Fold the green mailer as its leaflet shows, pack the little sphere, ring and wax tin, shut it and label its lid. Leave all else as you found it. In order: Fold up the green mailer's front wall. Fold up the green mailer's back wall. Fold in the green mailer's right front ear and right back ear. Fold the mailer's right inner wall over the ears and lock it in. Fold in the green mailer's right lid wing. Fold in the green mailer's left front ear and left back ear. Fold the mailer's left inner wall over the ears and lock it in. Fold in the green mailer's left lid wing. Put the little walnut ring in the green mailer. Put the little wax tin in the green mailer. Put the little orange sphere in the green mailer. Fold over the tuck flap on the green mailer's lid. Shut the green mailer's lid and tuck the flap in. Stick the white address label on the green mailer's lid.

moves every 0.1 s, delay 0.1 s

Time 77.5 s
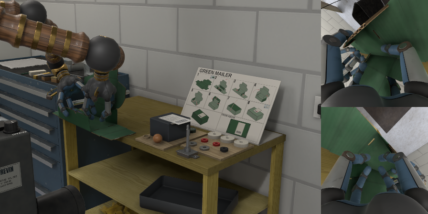C516 R433634684485595529439468572040t500470679i528501678m500530679r470501678e454552561 L412636714552566447453575547071t500540679i590502681m500450679r433492682e375529667

hold
Rr496500501
Ri505499502 L499502499
R500498500500499499500
R502492498500498498500i506499502
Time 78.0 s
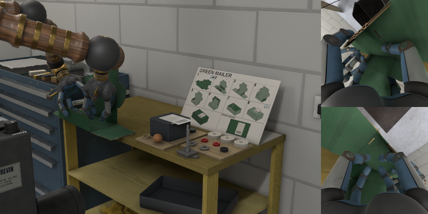C516 R433634684486595529439468573040t500470679i528501678m500530679r470501679e454552561 L412636714553566446453575546072t500542678i589505681m500450679r433492682e375529667

R502486497501498497500
R501484496502499497500r498500501
R500483495503499497500e505489493
R498482494503500496500i499500500r499499501e506486491
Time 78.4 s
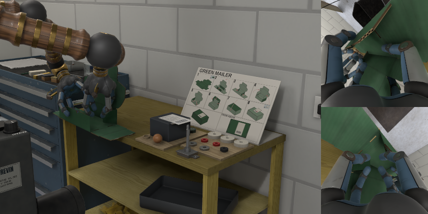C516 R434629683489595530436470571040t500470679i532500680m500530679r468501679e456549559 L412636714553566446453575546073t500542678i584505681m500450679r434492682e375529667

R497486495503500496500i497500499
R497494497r502500500
Rr503500499
hold
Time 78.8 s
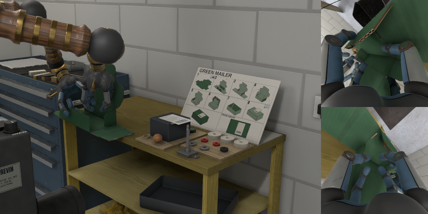C516 R434623681493594534434470569040t500470679i531500679m500530679r467500680e458545555 L412636714553566446453575547073t500542678i585505681m500450679r435492682e375529667

Ri499500500
hold
hold
Lt500505501i509500500
Lt500507500i511500499r509496499
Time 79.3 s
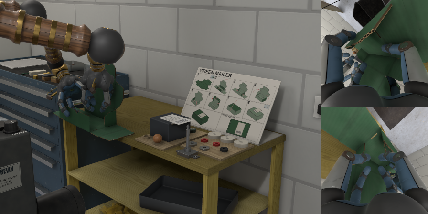C516 R434623681493594534434470569040t500470679i530500679m500530679r470500679e458545555 L412636714552566446453575547073t500542678i585505681m500450679r435492682e375529667

Lt500509501i512500499
Lt500511502i509499499r508497499
Lt500513503i503498500r508497499
Lt500515505i495497502
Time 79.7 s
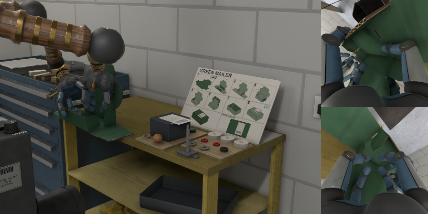C516 R434623681493594534434470569040t500470679i530500679m500530679r470500679e458546555 L412636714552566446453575547073t500542677i599506680m500450679r437490682e375529667

hold
hold
Lt500503502i491501501
Lt500504502i492502501r509496499
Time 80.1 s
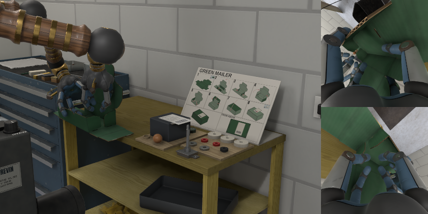C516 R434623681493594534434470569040t500470679i530500679m500530679r470500679e458545555 L412636714552566446453575547074t500543678i597504681m500450679r437490682e375529667

Lt500505502i492503500
Lt500508503i491504500
Lt500511503i491505500
Lt500514503i489505500r509497498
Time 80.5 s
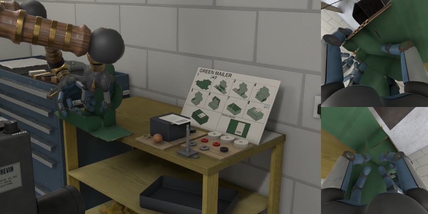C516 R434623681493594534434470569040t500470679i530500679m500530679r470500679e458546555 L412636714552567447453575547072t500541678i594505681m500450679r437488682e375529667

hold
hold
hold
hold
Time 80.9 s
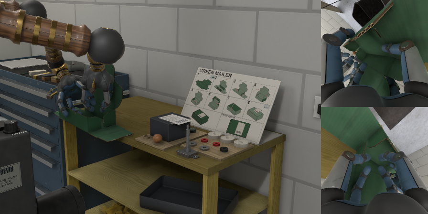C516 R434623681493594534435470569040t500470679i530500679m500530679r470500679e458546555 L412636714552567447453575547073t500542678i590507680m500450679r438489682e375529667

hold
Re495517502
Rr500501499e491532499
Re488536500
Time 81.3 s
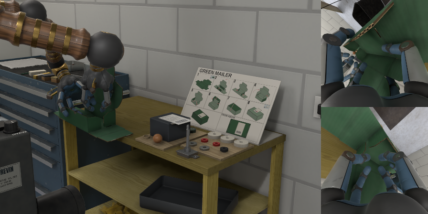C516 R434623681493594534434470569040t500470679i530500679m500530679r471500679e457548555 L412636714552567447453575547073t500542678i590507680m500450679r438489682e375529667

Re487534502
Re485534504
R498501501r498500501e484533504
Rr498499501e483531505
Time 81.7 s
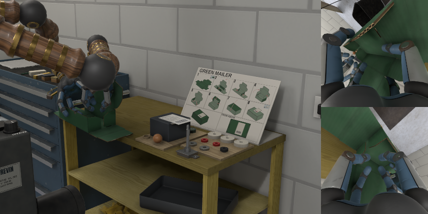C516 R434623681493594534434470569040t500470679i530500679m500530679r471501678e451564554 L412636714552567447452575547074t500543678i590507680m500450679r437489682e375529666

Re482530507
Re481528508
Re481526509
Rr499500501e480525510
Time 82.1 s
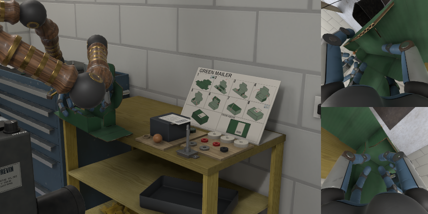C516 R434623681492594534434469569040t500470679i530500679m500530679r470500679e443579555 L412636714552567447452575547074t500543678i590507680m500450679r437489682e375529666

Re479524511
Re479522511
Re479520512
Re479518513
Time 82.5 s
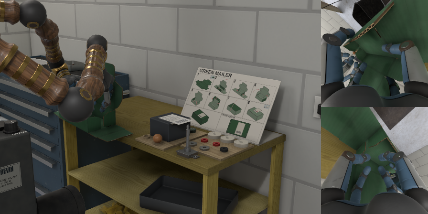C516 R434623681492594534434469569040t500470679i530500679m500530679r470500679e434590558 L412636714552567447453575547073t500543678i590507680m500450679r437489682e375529666

Re479517513
Re480515513
R499500500e480513514
Re480512514
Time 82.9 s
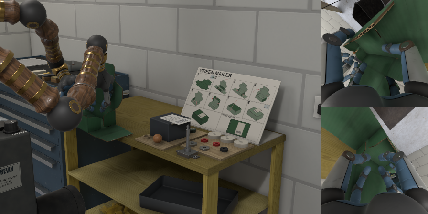C516 R434623681492594534434469569040t500470679i530500679m500530679r470500679e424599562 L412636714552567447453575547074t500543678i590507680m500450679r437489682e375529666

Rr500500499e481510514
Re482509514
Re482508514
Re483507514
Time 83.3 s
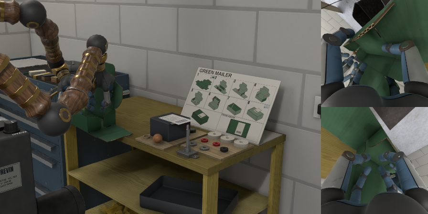C516 R434623681492594534434469569040t500470679i530500679m500530679r471500678e414605567 L412636714552567447453575547073t500543678i590507680m500450679r437489682e375529666

Re484505514
Re484504514
Rr499500501e484504514
Re487503512
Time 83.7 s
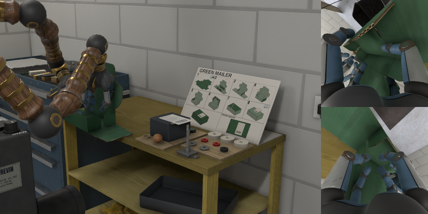C516 R434623681493594534434469569040t500470679i530500679m500530679r471500678e406609572 L412636714552567447453575547074t500543678i590507680m500450679r437489682e375529666

R499501500
hold
Rr499499500
hold
hold
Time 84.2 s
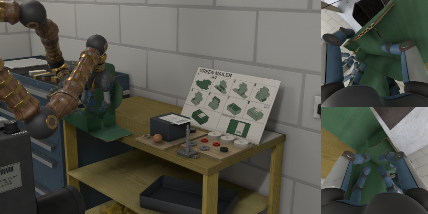C516 R434623681493594534434470569040t500470679i530500679m500530679r470500679e402610574 L412636714552567447453575547074t500543678i590507680m500450679r437489682e375529666

R504490477505499495500t500495500i506500500m500506500r493500500 L500503498500500499500
R509481455510497490500t500489500i511500500m500511500r486500500 L502503497500499499500
R507485446512496488500t500484500i516500500m500516500r483500500 L503503495501498499500t500503502i502496502
R502496447512497489500t500483500i518500500m500518500r483500500 L504503494501498499500t500504502i500493502
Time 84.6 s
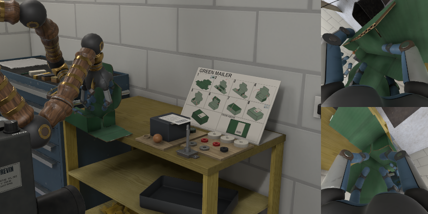C516 R436618670501590543430470564055t500462679i536500679m500537679r462500679e398615567 L413636714552567447452574546074t500543678i591509680m500450679r439488681e375528666

R496508450510498492500t500483500i518500500m500518500r484500500 L504504495500498499500t500505503i498489503r508497499
R492517455509498494500i513500500 L503503497500498499500t500508503i495489502
R493522460510498494500 L502502498500498499500t500512503i493492502r509497498
R498524467511500491500 L503502497500498499500t500515503i491497501
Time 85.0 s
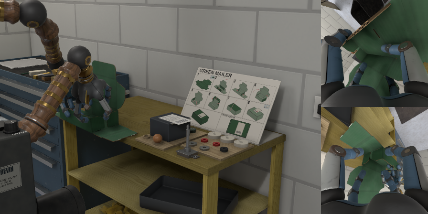C516 R435621649509581557424469557092t500444679i556500679m500556679r444500679e377627549 L414636712554567449451574545071t500540678i594500682m500450679r439487681e376528664

R505526475511502488500 L503502496500498499500e502504492
R512527483510505484500 L504502496500497499500t500506501i498509498e503508489
R518527491510507480500 L504502496500497500500t500508502i499512498e503507490
R521524501509509478500 L504502496500498500500t500510502i499512497e502502493
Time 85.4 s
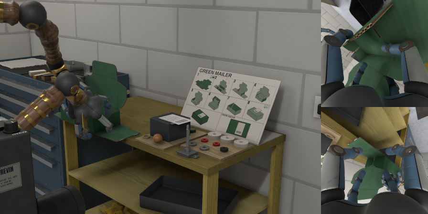C516 R440631640527567569420476555095t500443679i557500679m500557679r443500679e348631537 L416636711556566451449575543072t500542677i593504681m500450679r440486681e377530661

R523523507508510477500 L503503496500498499500t500512504i496509499r508498499e501498496
R516517507506508483500 L502504497t500513504i491502501
R506508503503504492500 Lt500514505i489494504
hold
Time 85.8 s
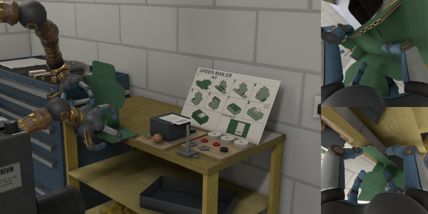C516 R448639642550550571422491562095t500443679i557500679m500557679r443500679e331629533 L417635710557567452448574542074t500543678i596513678m500450679r443485681e378529658

hold
hold
hold
hold
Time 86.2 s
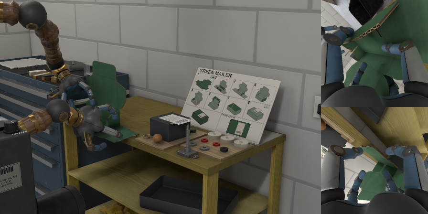C516 R449639642551549570422491562095t500443679i557500679m500557679r443500679e330629533 L417636710557567452448574542074t500543678i593509680m500450679r442485681e378530659

R497494498501504499500
R495489496501508499500
R497489498501506499500
R502491502
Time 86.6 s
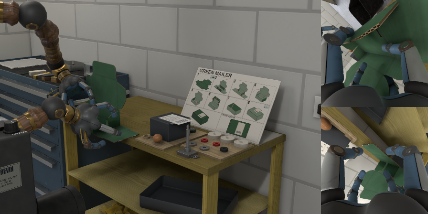C516 R448636641556548567427491567095t500443679i557500679m500557679r443500679e328628532 L417636710557567452448574542074t500543679i592509681m500450679r442485681e378530659

R507495505500499500500
R511499507500498500500
R514500508500496500500
R514500508500494500500
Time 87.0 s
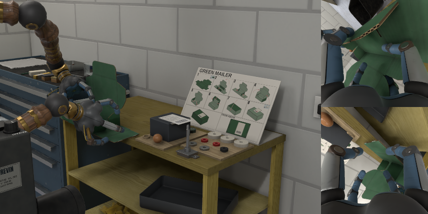C516 R451634644555548568426491566095t500443679i558500679m500557679r443500679e332629534 L417636710557567452448574542074t500543678i592508681m500450679r442485681e378530659

R513500507500494500500 Lt500503500i500495500
R511501505500495499500 Lt500504500i501495500
R503505501i499501500 Lt500505500i501495500
R497508497501499500500 Lt500509501i498499500
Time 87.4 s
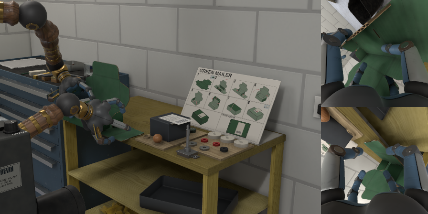C516 R457634647550548572421492560095t500443679i558500679m500557679r443500679e341630535 L418636710558566452448575541072t500541677i595502681m500450679r441486681e378530659

R497511498 Lt500512503i494503501
R501512500 Lt500515505i490506502
R501509501
Lt500503502i496501500
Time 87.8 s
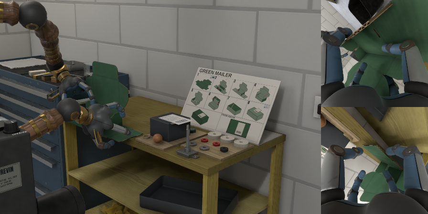C516 R456638646550548573420491560095t500443679i557500679m500557679r443500679e339630535 L418636709558566452449575542074t500543677i595505681m500450679r442485681e378530658

Lt500503503i494499501
Lt500504503i493498501
Lt500507504i490499502
R499500500 Lt500511504i487501502
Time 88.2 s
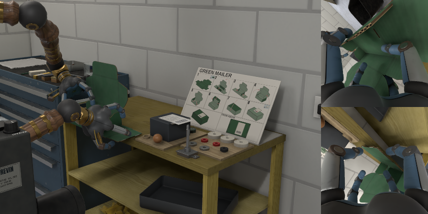C516 R456639646550548573420491560095t500443679i557500679m500557679r443500679e339630535 L417636710557567452448575542071t500541678i595504680m500450679r442484681e378530658

R502501502501502498500 Lt500515503i485502502
R504501504502504496500 L500502500
R504501504503504497500
R503499502
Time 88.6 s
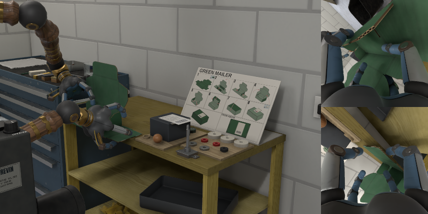C516 R458638648554545572422493563095t500443679i557500679m500557679r443500679e339630535 L417636709557567452448575542073t500543679i591505681m500450679r442485681e378529658

R502490501501500500500
R501479501500498501500
R501473502500496504500
R501470504501495506500i500499500
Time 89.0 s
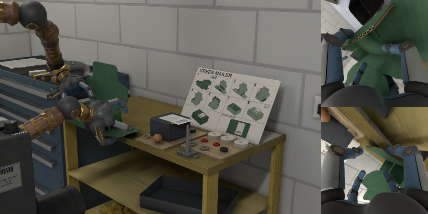C516 R459632648552544573422491562095t500443679i558501679m500557679r443500679e341630535 L418636710557566452448575542074t500543678i591505681m500450679r442485681e378530658

R500471506503495508500i499499500
R498472507504495510500
R497474509506497513500i497500500
R496476511508499516500i496500499
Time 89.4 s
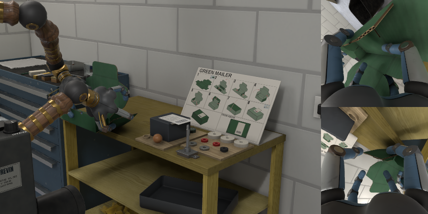C516 R458620651541547578420477556095t500443679i560499679m500557679r443500679e351630538 L417636710558566452448575541074t500543678i591504681m500450679r442485681e378530659

R496483511508501519500
R497490511508503522500i495501499
R497495511507504524500
R498498510506505525500i497502500
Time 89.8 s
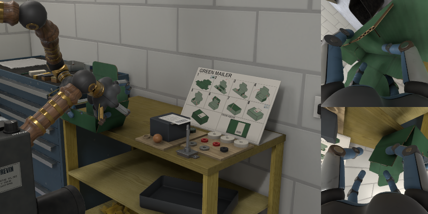C516 R457614656529548583434448554095t500443679i557498679m500557679r443500679e362630541 L417636710557566452448575541074t500543678i591504681m500450679r442485681e378530659

R497502510505505525500
R496504510503505525500i499503500
R496505512499503523500
R496506514494502521500i501502500
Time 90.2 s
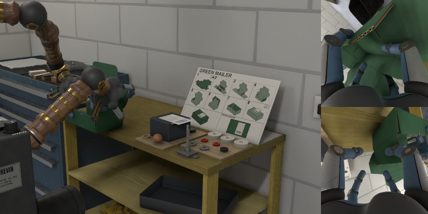C516 R455614661517552584463425554095t500443679i555500678m500557679r443500679e370628544 L418636710557566452448575542074t500543678i591505681m500450679r442485681e378530659

R496507513490500520500
R495508512488499520500e546484516
R497509509486500520500i502501501
R498509507485500519500i503501501
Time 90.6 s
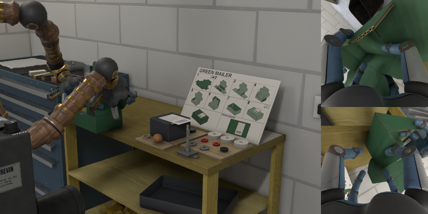C516 R453618666499567575487426566095t500443679i554500678m500557679r443500679e386624549 L418636710557566452448575542074t500543678i591505681m500450679r442486681e378529658

R497506505490499512500i504501501
R498502502496500504500
Ri505502501
hold
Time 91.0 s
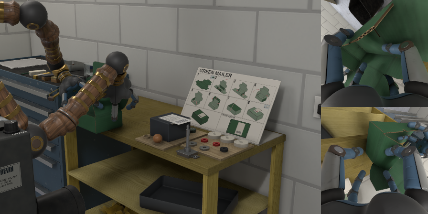C516 R453620667488574566498433575095t500443679i555500678m500557679r443500679e397619554 L418636710557566452448575542074t500543678i591505681m500450679r442486681e378529658

R497502501499500501500t500503500i499501501m500498500r503500500
R492508505492500507500t500505500i496500500m500495500r505500500
R487514510486501512500t500505500i496500500
R486515512485502510500t500505500i496499500m500495500r505500500
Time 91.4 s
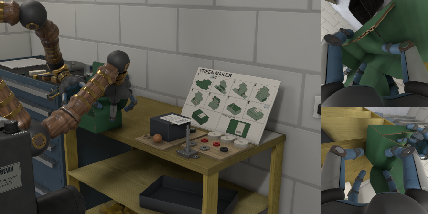C516 R450622668483578560502439579088t500446679i551501678m500554679r446500679e399617556 L417636710557566452448575542074t500543678i591505681m500450679r442486681e378529659

R486514512486502505500t500505500i497499501m500495500r505500500
R488512511487502501500t500505500i498499501r505500500 Lt500502501i501500500
R490512510488501498500t500505500i498500501m500496500r505500500 Li502500499
R492513508488501495500t500505500i498500501m500496500r505500500 Lt500504500i503500499
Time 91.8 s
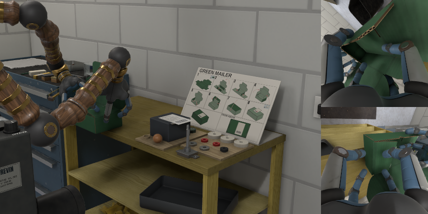C516 R445628672478587544509457590077t500452679i544500677m500549679r451500679e405612564 L417636710557567452448575542073t500542678i592505681m500450679r442485681e378529658

R494515505488502493500t500505500m500496500r505500500 Lt500507501i501500500
R496514502488502493500t500505500i498500501m500496500r505500500 Lt500510502i498500501
R498511501490501493500t500505500i497499501m500496500r505500500 Lt500512503i495500502
R500509499491501494500t500505500i502499501m500496500r505500500
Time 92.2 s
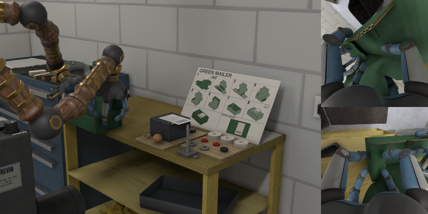C516 R444633673486595528508473596066t500459679i543501678m500545679r457500679e407609569 L418636710558566452448575542073t500542677i595505681m500450679r443483681e378529658

R501507498492501494500t500505500m500496500r505500500
R500506499495500495500t500505500m500501500r505500500 Lt500503502i498499500
R500505498497500495500t500505500m500501500r505500500 Lt500504503i496499500
R500505498499500496500t500505500r505500500 Lt500506504i495499500
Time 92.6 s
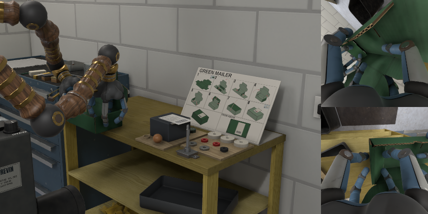C516 R444636673493598519507482598058t500465679i544501679m500543679r463500679e408607572 L417636710557566452448575542073t500542677i595505681m500450679r443484681e378529658

R501505499501500497500t500505500r505500500 Lt500509504i493499500
R501505500501500497500t500505500r505500500 Lt500512504i491500500
R500504500501500497500t500505500r505500500 Lt500515504i489501501
R500503500t500505500r505500500
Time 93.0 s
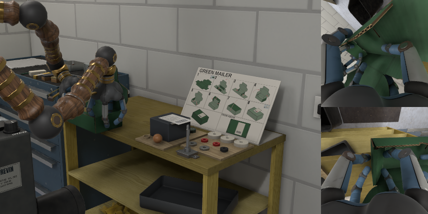C516 R445638673498598519506481598052t500471679i546501679m500543679r469500679e407608571 L417636710557567452448574542073t500542679i594504680m500450679r442485681e378529658

R500503499500500498500t500505500r505500500
R500503499t500505500r505500500
R500503499499501498500t500505500r505500500
Rt500505500r506500500
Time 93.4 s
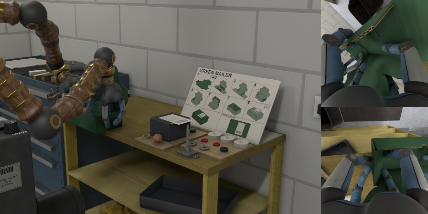C516 R445639672500598519506481598046t500477679i546501679m500543679r474500679e406609570 L417636710557567452448575542073t500542679i592504680m500450679r442485681e378529658

R499502499498500499500t500505500r506500500
Rt500500499r506500500
Rt500499499r506500499
R500501499501500500500r506500500
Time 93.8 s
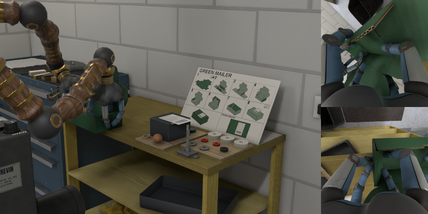C516 R446639672501599517506483598044t500480679i545502679m500544679r481500680e406609571 L417636710557567452448575542073t500542679i592504680m500450679r442485681e378529658

Rt500505498i493498498m500494498r507500496
R501500498502499501500t500514493i478499492m499479492r520501487
R501500498502499502500t500522487i465499484m499467485r531501477
R500499499502500502500t500521486i467499483m499469484r532501476
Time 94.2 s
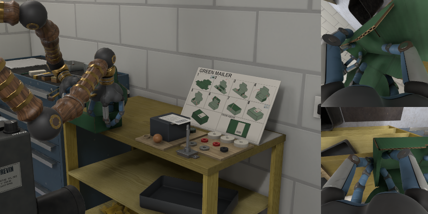C516 R446639672499598519506481598029t500487675i538501677m501536676r488499676e406609570 L417636710557566452448575542073t500542679i592505680m500450679r442485681e378529658

R500499499502500502500t500517488i475498487m499475487r529502478
R499498499503499502500t500515490i485497493m498482491
R500498499504499503500t500516490i487497494m498483492r529500479
R500498499505499503500i486497494m497483491
